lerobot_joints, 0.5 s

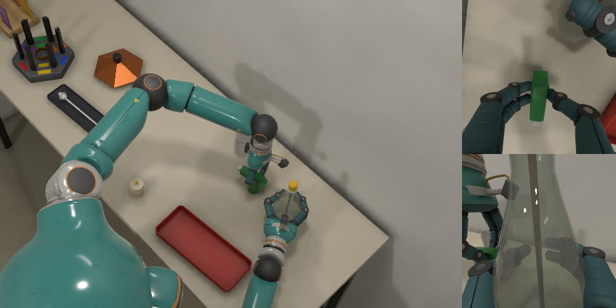R joints 52 3 -50 59 -140 -6 -94, 577 216 98, 60 80 0, 80 -60 -1, 20, tips 0 -21 139, 12 16 139, -12 17 139. L joints 76 65 -74 84 -91 78 -101, 514 318 71, 0 0 -100, -73 -69 0, 19, tips 0 18 145, 12 -17 146, -12 -18 147. Torso joints 480. Base. Camera 63 -516 1607, 22 50 -84, 94 -33 5
{"right_j1.pos": 52.4, "right_j2.pos": 3.2, "right_j3.pos": -50.2, "right_j4.pos": 59.4, "right_j5.pos": -139.9, "right_j6.pos": -5.6, "right_j7.pos": -94.3, "right_grip.pos": 16, "right_thumb_x.pos": 0.0, "right_thumb_y.pos": -20.8, "right_thumb_z.pos": 139.2, "right_index_x.pos": 11.5, "right_index_y.pos": 16.3, "right_index_z.pos": 138.5, "right_middle_x.pos": -11.5, "right_middle_y.pos": 16.9, "right_middle_z.pos": 138.5, "left_j1.pos": 76.0, "left_j2.pos": 65.0, "left_j3.pos": -73.9, "left_j4.pos": 84.4, "left_j5.pos": -90.8, "left_j6.pos": 77.7, "left_j7.pos": -101.2, "left_grip.pos": 15, "left_thumb_x.pos": 0.0, "left_thumb_y.pos": 18.2, "left_thumb_z.pos": 144.7, "left_index_x.pos": 11.5, "left_index_y.pos": -17.5, "left_index_z.pos": 146.1, "left_middle_x.pos": -11.5, "left_middle_y.pos": -18.1, "left_middle_z.pos": 146.6, "t1.pos": 480.3, "forward.pos": 0.0, "left.pos": 0.0, "turn_left.pos": 0.0}

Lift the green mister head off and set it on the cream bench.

{"right_j1.pos": 52.4, "right_j2.pos": 3.2, "right_j3.pos": -50.7, "right_j4.pos": 58.8, "right_j5.pos": -139.8, "right_j6.pos": -6.4, "right_j7.pos": -94.1, "right_grip.pos": 4, "right_thumb_x.pos": 0.0, "right_thumb_y.pos": 8.1, "right_thumb_z.pos": 124.5, "right_index_x.pos": 11.5, "right_index_y.pos": -1.8, "right_index_z.pos": 129.8, "right_middle_x.pos": -11.5, "right_middle_y.pos": -1.2, "right_middle_z.pos": 129.6, "left_j1.pos": 76.8, "left_j2.pos": 65.6, "left_j3.pos": -73.5, "left_j4.pos": 84.8, "left_j5.pos": -90.4, "left_j6.pos": 78.6, "left_j7.pos": -101.4, "left_grip.pos": 28, "left_thumb_x.pos": 0.0, "left_thumb_y.pos": 27.7, "left_thumb_z.pos": 145.0, "left_index_x.pos": 11.5, "left_index_y.pos": -25.7, "left_index_z.pos": 146.2, "left_middle_x.pos": -11.5, "left_middle_y.pos": -26.3, "left_middle_z.pos": 146.6, "t1.pos": 479.9, "forward.pos": 0.0, "left.pos": 0.1, "turn_left.pos": 0.0}
